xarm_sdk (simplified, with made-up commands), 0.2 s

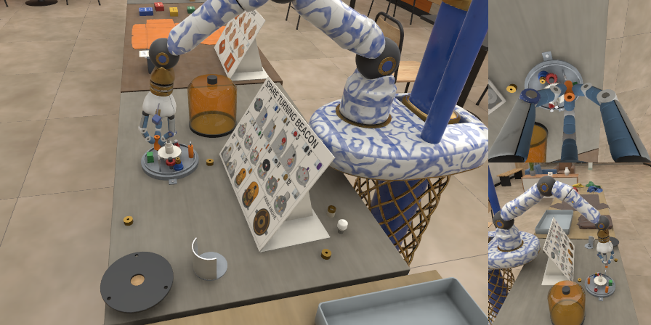R 656 -64 133, 17 -3 -98, 77 -62 15, 10, tips 0 -14 146, 11 7 146, -11 6 146. Base. Camera 635 848 722, -20 -77 -60, -97 23 4
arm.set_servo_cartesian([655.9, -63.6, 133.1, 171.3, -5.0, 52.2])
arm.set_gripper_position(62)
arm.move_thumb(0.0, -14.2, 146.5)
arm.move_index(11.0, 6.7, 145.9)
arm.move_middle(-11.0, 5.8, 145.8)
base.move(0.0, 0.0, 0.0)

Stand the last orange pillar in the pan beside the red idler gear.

arm.set_servo_cartesian([656.0, -63.6, 128.8, 171.4, -4.8, 52.2])
arm.set_gripper_position(0)
arm.move_thumb(0.0, -4.8, 142.2)
arm.move_index(3.6, 0.4, 141.7)
arm.move_middle(-3.6, -0.8, 140.9)
